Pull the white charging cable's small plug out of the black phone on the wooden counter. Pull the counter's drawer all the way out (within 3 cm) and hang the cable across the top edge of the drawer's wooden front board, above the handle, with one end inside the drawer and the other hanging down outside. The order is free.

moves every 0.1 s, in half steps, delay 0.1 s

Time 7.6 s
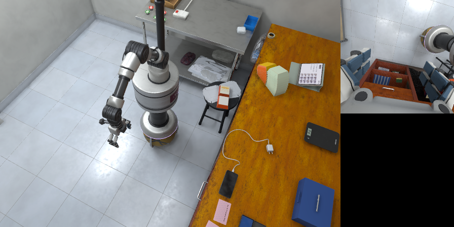C559 R429803396500600500544500590120e458709467

hold
R500504500
R500516500e500516500
R500534500e500534500
R500548500e500546500
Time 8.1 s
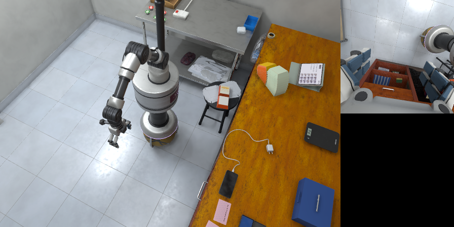C559 R429807396500600500544500590120e458713467

R500554500e499548498
R500554500e499548498
R500548500e499546498
R500540500e500542500
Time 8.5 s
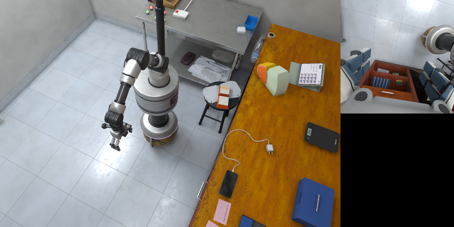C559 R429818396500600500544500590120e458722467

R500540500e500542500
R500540500e500542500
R500538500e501542502
R500528500e502538504
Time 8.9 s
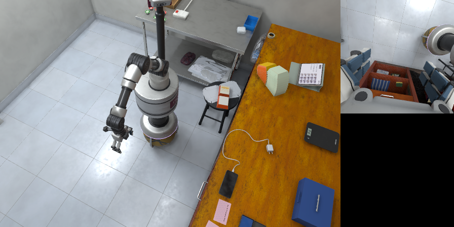C559 R429827396500600500544500590120e458731467

R500514500e502522504
hold
hold
hold
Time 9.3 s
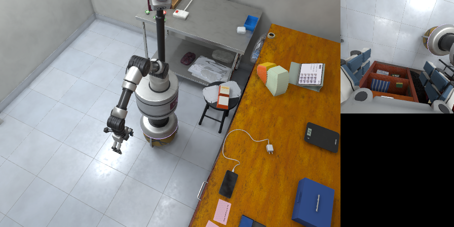C559 R429828396500600500544500590120e458734467

hold
R500502500
R507506497499496503460
R524516489497490508460
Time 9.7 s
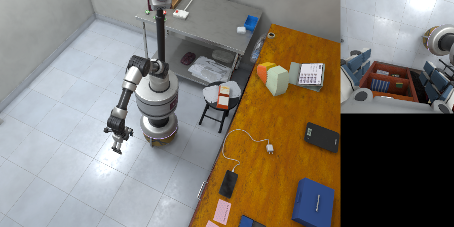C559 R429829396499600500543501590120e458734467

R543526483495482513460
R557536477493476518460
R565540473492472521460
R568542472489468520460
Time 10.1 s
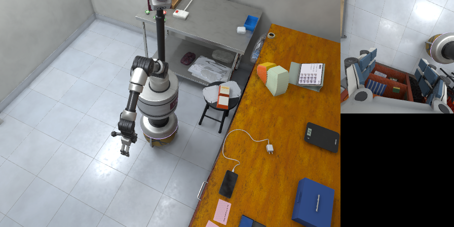C559 R440835392488599494528509596092e466733466

R570544471486466517460
R570542471486466513460
R571542468485466511467
R573544467484466509500
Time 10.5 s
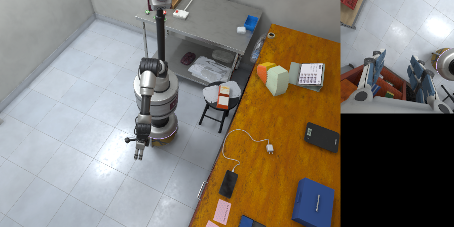C559 R455844385480596480502520598054e474734463

R574546469483466505500
R576546468482466504500
R578546468482466499500
R579548467483464497500
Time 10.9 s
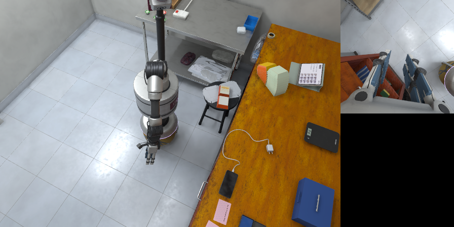C559 R471854378484592464478532592040e481737459

R579548467482464495500
R580548469483466490500
R582548468484466488500
R579548467483468486500
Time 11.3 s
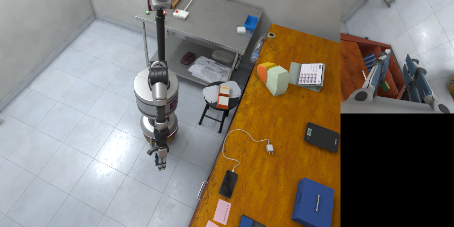C559 R488864371499587451458544579040e485744454

R579548465484468483500
R579548467485468481500
R578548469486470478500
R576544468486470478500
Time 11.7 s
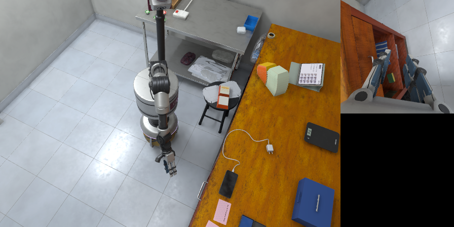C559 R502873365519581445449556565040e486751448

R573544467485470476500
R570542466485472476500
R568542470485472476500
R568540470485472476500
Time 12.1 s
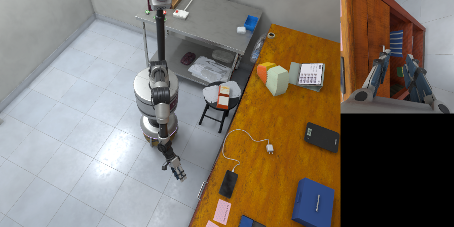C559 R520883359546569444448572545040e487770439

R563538470485472476500
R559536471484474479500
R549530476485478481500
R538522481486482484500
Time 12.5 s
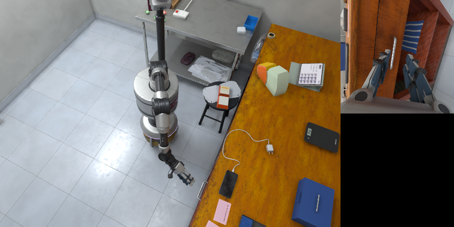C559 R534891354566555449452583528040e487789434

R522514486491488491500
R508506492494496496500
R500500496497500499500
hold
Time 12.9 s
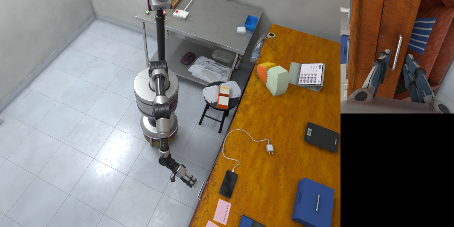C559 R537893352571550451455587521040e487795433

hold
hold
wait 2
R499500498
hold
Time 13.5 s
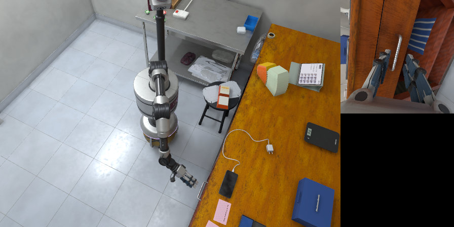C559 R537893352571550450455586522040e487795433

hold
hold
R520512491
R542524481
R555534476500502500500
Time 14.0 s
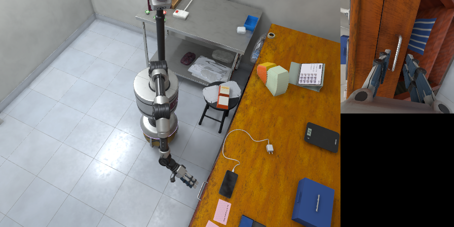C559 R539894350571550451455587522040e489800433

R552532475
R543526479
R531520482
R517510488
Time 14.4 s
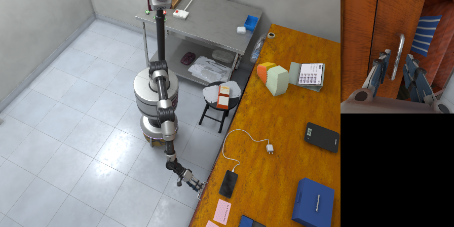C559 R549900346571550450455586522040e495811434

R506504495
hold
R498500501500500500460
hold
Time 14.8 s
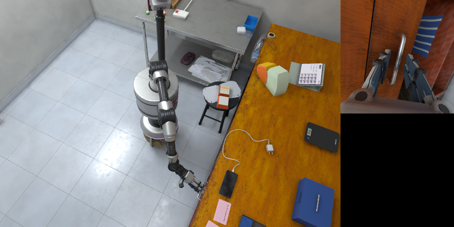C559 R550901344571550450455586522040e495812435

R500500500
hold
hold
hold
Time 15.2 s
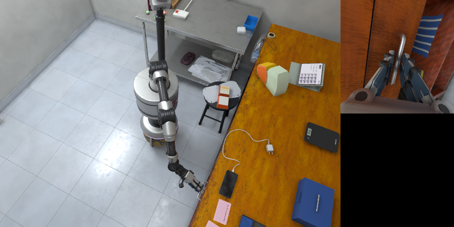C559 R550901345571550450455586522012e495812435

hold
hold
hold
hold
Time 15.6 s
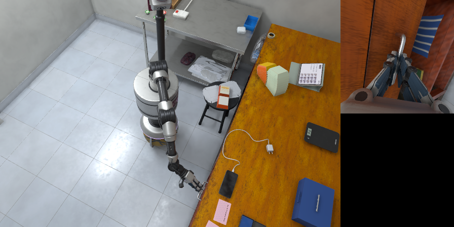C559 R550901345571550450455586522009e495812435

R496500502
R484500507
R463500516
R435500531
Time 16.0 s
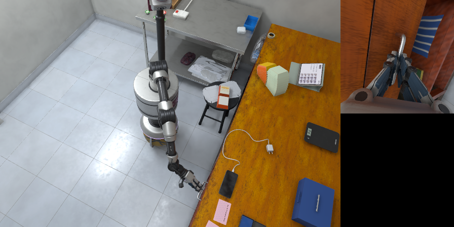C559 R549901345571549450455587522009e494810434

R409500543
R399500547
R399500547
R395500549
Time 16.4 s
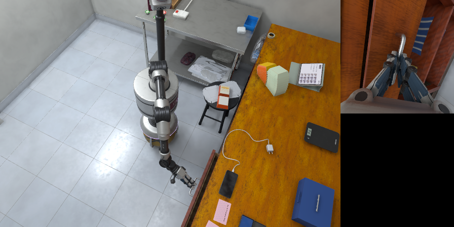C559 R535901352571549449455587522009e486803433

R395500549
R395500549
R395500549
R395500549
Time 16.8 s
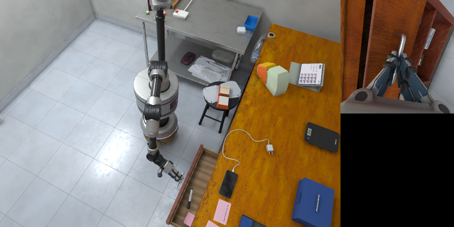C559 R511901364571549449455587522009e468796434

R396500546
R405500542
R418500537
R432500530
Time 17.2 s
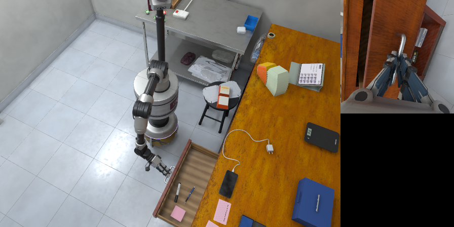C559 R491901374571549450455587522009e453794437

R443500523
R457500517
R466500513
R472500510
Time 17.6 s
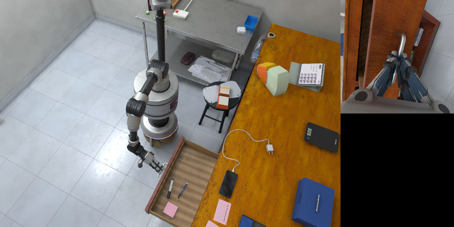C559 R481901379571549450455587522009e447793440

R474500510
hold
R486500502
hold
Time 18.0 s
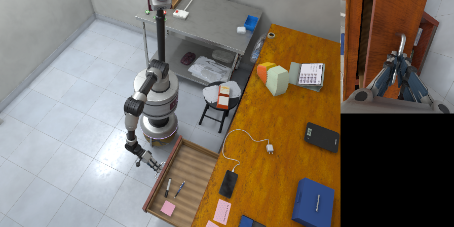C559 R479901380571549450455587522009e445793440

hold
hold
R486500502500502500525
hold
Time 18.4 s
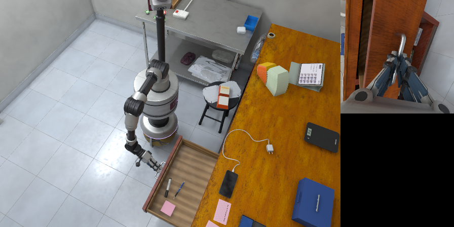C559 R478901380571549450455587522010e445794440

hold
R496500502
hold
hold
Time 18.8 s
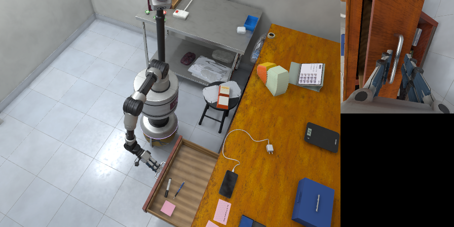C559 R477901380571549449455587522034e444793441

R491492509
R474476520
R462450528503500507500
R466424526506502519500
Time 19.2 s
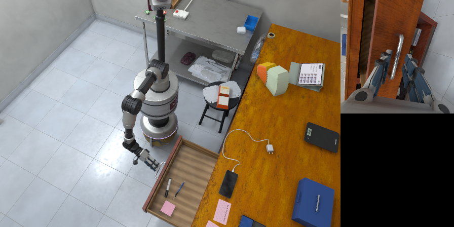C559 R472896384570551450454586523034e441787443

R479406516508506527500
R494400507508506533500
R512404501506504539490
R528410499504502540500
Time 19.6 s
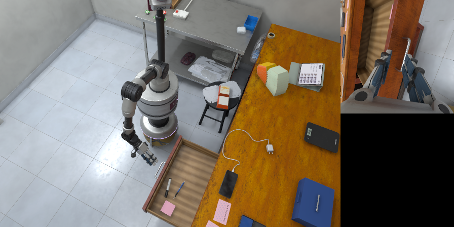C559 R470876386554568450437572529034e449758450

R552422499502496539500
R578438498502490539500
R600454497501486537500
R608464496499486533500
